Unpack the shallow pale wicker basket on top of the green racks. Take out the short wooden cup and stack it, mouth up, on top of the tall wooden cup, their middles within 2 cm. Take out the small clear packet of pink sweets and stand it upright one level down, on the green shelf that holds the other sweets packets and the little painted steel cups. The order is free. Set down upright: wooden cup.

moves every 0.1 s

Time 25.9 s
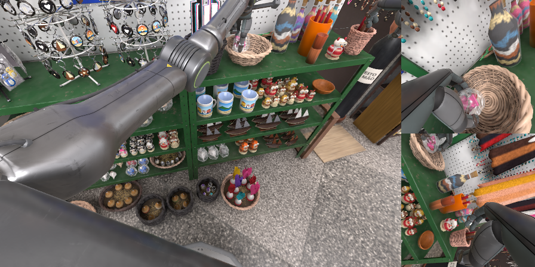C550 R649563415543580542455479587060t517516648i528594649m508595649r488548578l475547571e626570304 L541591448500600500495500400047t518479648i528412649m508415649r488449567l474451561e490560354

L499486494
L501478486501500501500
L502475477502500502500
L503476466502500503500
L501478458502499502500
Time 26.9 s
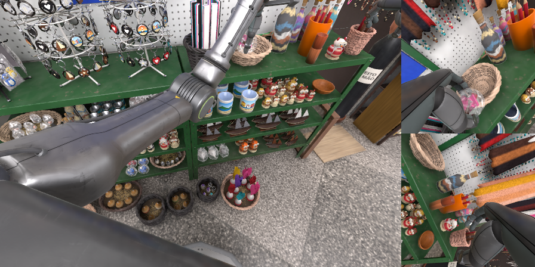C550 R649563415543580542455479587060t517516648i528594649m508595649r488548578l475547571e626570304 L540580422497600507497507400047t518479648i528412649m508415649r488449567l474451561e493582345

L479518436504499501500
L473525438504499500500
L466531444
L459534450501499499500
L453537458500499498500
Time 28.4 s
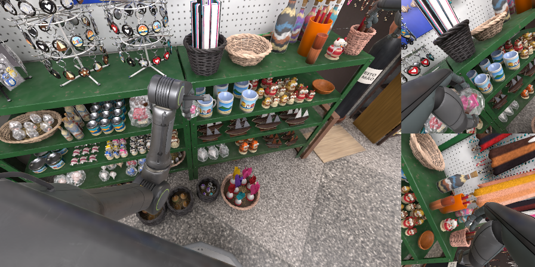C550 R649563416543580542455479587060t517516648i528594649m508595649r488548578l475547571e626570304 L489621380509598515499516401047t518479648i528412649m508415649r488449567l474451561e455644305

L440539492502501495500
L440540495503501495500
L440541498502501494500
L446543506502501495500
R500499499 L453545516501502497500
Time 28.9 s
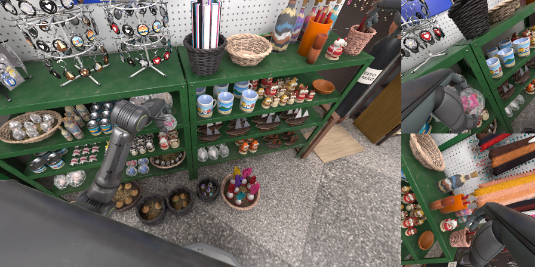C550 R649563416543580542454479587060t517516648i528594649m508595649r488548578l475547571e627570304 L463639378517597518498519402047t518479648i528412649m508415649r488449567l474451561e413648291

L473542529500503502500
L493536540500503508500
L513527545499504511500
L525519543498505512500
L526512538498505511500
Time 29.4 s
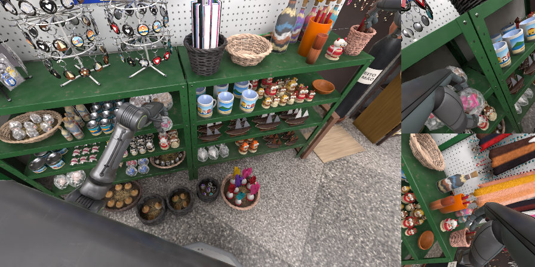C550 R650563416543580542455479587060t517516648i528594649m508595649r488548578l475547571e627570304 L458653391511598516493517402047t518479648i528412649m508415649r488449567l474451561e411646294

L523507533499504509500
L515504528500503506500
L508502524500502503500
L502500519
L499499516
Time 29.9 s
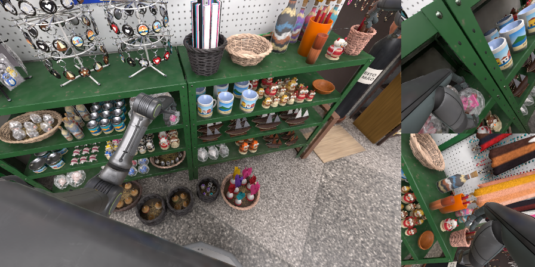C550 R650563416543580542455479587060t517516648i528594649m508595649r488548578l475547571e627570304 L464657404502599514486514402047t518479648i528412649m508415649r488449567l474451561e421644304

L498499510
hold
hold
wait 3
L500499500
L501499501
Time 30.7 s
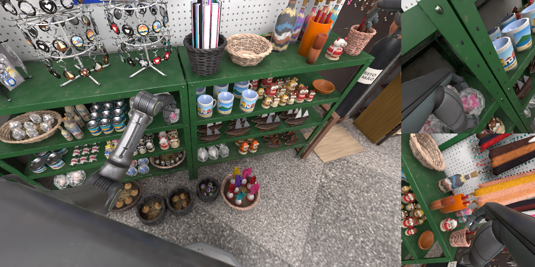C550 R650563416543580542455479587060t517516648i528594649m508595649r488548578l475547571e627570304 L464657407502599514486514402047t518479648i528412649m508415649r488449567l474451561e421643306

hold
hold
hold
L500501500
L500504500
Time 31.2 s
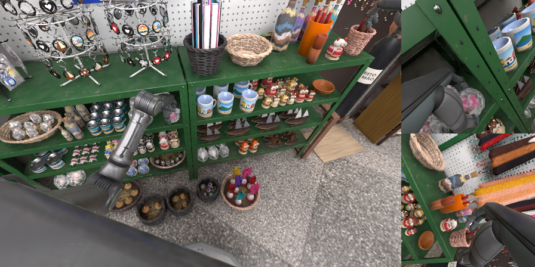C550 R650563416543580542455479587060t517516648i528594649m508595649r488548578l475547571e627570304 L464657407502599514486514402047t518479648i528412649m508415649r488449567l474451561e421643306

L500506501
L500506501
L500504500
hold
hold
hold
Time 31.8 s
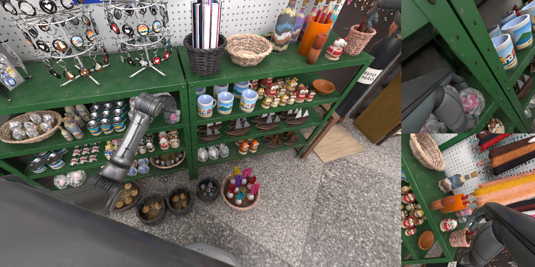C550 R650563416543580542455479587060t517516648i528594649m508595649r488548578l475547571e627570304 L464659408502599514486514402047t518479648i528412649m508415649r488449567l474451561e421643305

Lt501490499i499506499m500504499
L499498500t500497500i500502500m500501500
Lt500501500i500499500m500499500
hold
L500499499i500499500m500499500
Lt500501500i500499500m500499500
Lt500503500i500497500m500497500
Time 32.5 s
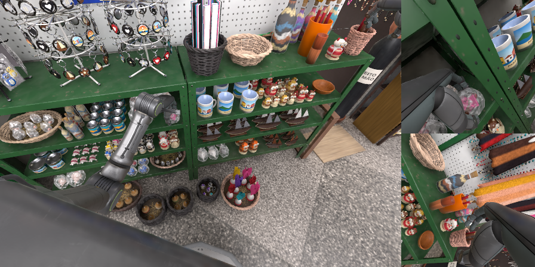C550 R650563416543580542455479587060t517516648i528594649m508595649r488548578l475547571e627570304 L464659408502599514486514402052t518481648i529410650m508413649r488449567l474451561e421643306

Lt500506500i500493500m500491500r500502503l500501502
L500497499502500500500t500508500i500491500m500489500r501503504l500501504
L500496499503500500500t500509500i500490500m500488500r501504505l501503505
L499494499505499499500t500510500i500490500m500489500r500501507l501501506
L498493499505499499500t500510500i500490500m500489500
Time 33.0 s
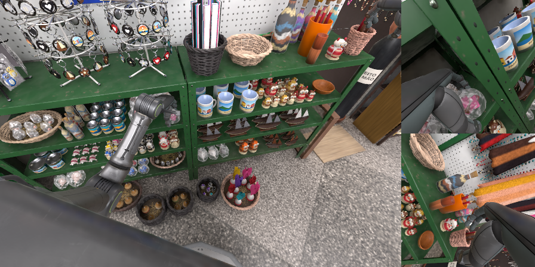C550 R650563416543580542455479587060t517516648i528594649m508595649r488548578l475547571e627570304 L464658408502598517487517402080t518493648i529396650m508396650r488452574l474453567e421644304

L495491497507499499500t500511500i500490500m500489500r500499504l501500504
L491489495509498500500t500509500i500491500m500491500r500500503
L484489490510498501500t500505500
L478488485510497502500l500500501
L475490480509497504500
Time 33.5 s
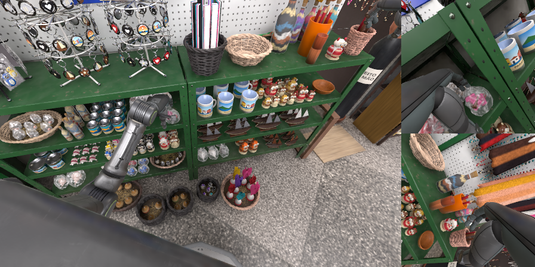C550 R650563416543580542455479587060t517516648i528594649m508595649r488548578l475547571e627570304 L458654405501596529489529405100t518504648i529385650m508386650r488452578l475454570e418646298

L475491477508497504500
L479492472507498504500
L486492469505499502500
L496491467504501500500
L505491467503502498500
